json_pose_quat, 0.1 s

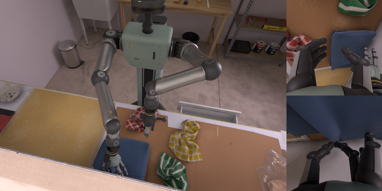R 812 -50 932, 50 -1 -87, 1 100 -1, 0, tips 0 -9 145, 23 84 143, 0 8 147, -23 80 144. L 561 107 1012, 26 0 -97, 97 -1 26, 39, tips 0 29 145, 23 -28 147, 0 -28 147, -23 -28 147. Base. Camera 1030 170 1979, -60 -12 -79, -20 98 1
{"right": {"position": [0.812, -0.050, 0.932], "rotation": [0.257, 0.005, 0.966, -0.005], "gripper": 0.000, "thumb": [0.000, -0.009, 0.145], "index": [0.023, 0.084, 0.143], "middle": [0.000, 0.008, 0.147], "ring": [-0.023, 0.080, 0.144]}, "left": {"position": [0.561, 0.107, 1.012], "rotation": [0.092, 0.705, 0.697, 0.092], "gripper": 0.039, "thumb": [0.000, 0.029, 0.145], "index": [0.023, -0.028, 0.147], "middle": [0.000, -0.028, 0.147], "ring": [-0.023, -0.028, 0.147]}, "base": [0.000, 0.000, 0.000]}

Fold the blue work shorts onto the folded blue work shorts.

{"right": {"position": [0.812, -0.052, 0.931], "rotation": [0.258, 0.012, 0.966, 0.002], "thumb": [0.000, 0.014, 0.131], "index": [0.023, 0.084, 0.142], "middle": [0.000, -0.028, 0.123], "ring": [-0.023, 0.078, 0.145]}, "left": {"gripper": 0.040, "index": [0.023, -0.028, 0.146]}}
